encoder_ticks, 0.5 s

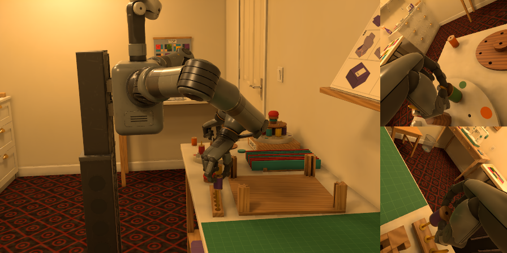R joints 72 88 -95 124 -82 98 20, 284 -291 115, -2 -1 -100, -87 -49 3, 13, tips 17 25 108, 26 65 109, 6 44 64, -13 42 57. L joints 83 78 -110 105 -93 94 -7, 379 354 69, -4 5 -100, 64 -77 -6, 0, tips 17 -36 107, 24 -52 109, 6 -45 63, -14 -43 56. Torso joints 659. Base. Camera 72 -1464 560, 11 97 -22, 99 -12 -2
2870,3051,971,3463,1109,3164,2274,13,17,25,108,26,65,109,6,44,64,-13,42,57,2993,2932,795,3248,988,3119,1965,0,17,-36,107,24,-52,109,6,-45,63,-14,-43,56,659,0,0,2048

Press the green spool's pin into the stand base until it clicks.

2837,2989,917,3409,1061,3094,2276,0,18,30,106,25,57,106,6,44,63,-13,41,57,2995,2933,796,3250,988,3120,1965,0,19,-42,105,24,-47,106,6,-45,63,-13,-43,56,659,0,0,2048
